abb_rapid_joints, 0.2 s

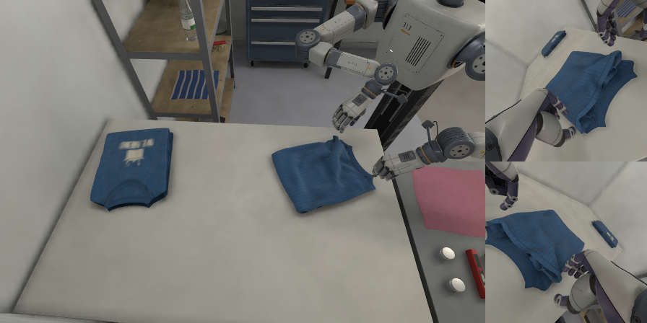R joints 75 8 -92 121 36 -107 103, 403 71 893, 6 0 -100, 100 5 6, 47, tips 15 16 124, 21 78 126, 4 78 125, -12 78 121, -28 80 109. L joints 22 84 -33 129 65 -46 14, 449 301 892, 10 4 -99, -84 54 -6, 13, tips 15 -27 125, 15 -67 126, 7 -44 74, -10 -40 66, -22 -39 60. Torso joints 650. Base. Camera 1064 439 1641, -24 -48 -84, -88 48 -2
T_ROB_R: MoveAbsJ [75.2,7.5,-91.9,121.2,36.4,-106.6,102.8], vmax, fine, tool0;
T_ROB_R: g_MoveTo 46.9;
T_ROB_R: Set_thumb [14.7,15.9,124.2];
T_ROB_R: Set_index [21.0,77.9,125.6];
T_ROB_R: Set_middle [4.0,77.6,125.2];
T_ROB_R: Set_ring [-12.4,78.3,121.5];
T_ROB_R: Set_little [-27.7,80.0,109.0];
T_ROB_L: MoveAbsJ [21.7,84.3,-33.1,129.1,64.6,-45.6,14.5], vmax, fine, tool0;
T_ROB_L: g_MoveTo 13.2;
T_ROB_L: Set_thumb [14.9,-27.1,124.6];
T_ROB_L: Set_index [15.1,-67.1,125.5];
T_ROB_L: Set_middle [6.7,-43.6,74.4];
T_ROB_L: Set_ring [-9.6,-40.2,66.0];
T_ROB_L: Set_little [-21.6,-38.9,59.6];
Set_torso [649.6];
Set_base [0.0,0.0,0.0];

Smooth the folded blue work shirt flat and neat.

T_ROB_R: MoveAbsJ [75.0,8.8,-91.7,122.1,36.3,-105.6,102.4], vmax, fine, tool0;
T_ROB_R: g_MoveTo 46.6;
T_ROB_R: Set_thumb [14.9,16.2,124.9];
T_ROB_R: Set_middle [4.0,77.7,125.2];
T_ROB_R: Set_little [-26.9,80.0,108.8];
T_ROB_L: MoveAbsJ [20.8,85.0,-33.6,130.2,63.6,-43.1,12.5], vmax, fine, tool0;
T_ROB_L: g_MoveTo 3.9;
T_ROB_L: Set_thumb [15.4,-37.2,121.6];
T_ROB_L: Set_index [16.2,-58.0,122.5];
T_ROB_L: Set_middle [6.7,-43.6,73.0];
T_ROB_L: Set_ring [-9.6,-40.4,65.5];
T_ROB_L: Set_little [-21.3,-39.1,59.2];
